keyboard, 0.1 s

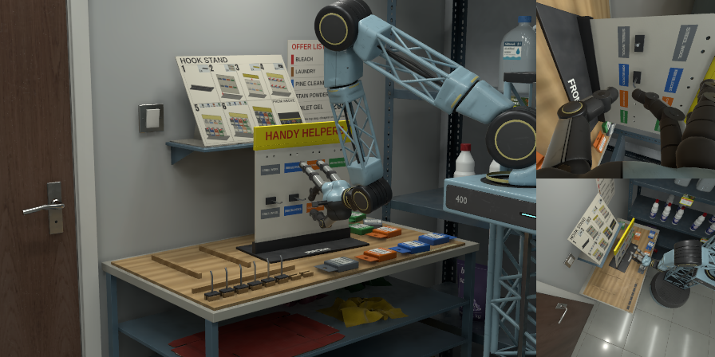R 137 480 2287, -50 27 82, -11 -96 25, 22, tips 0 -24 176, 30 120 161, 0 21 178, -30 122 159. Base. Camera 658, 0 17 98, 100 0 0

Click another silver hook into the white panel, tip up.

> a3 f3 s15 k4 l2 x1
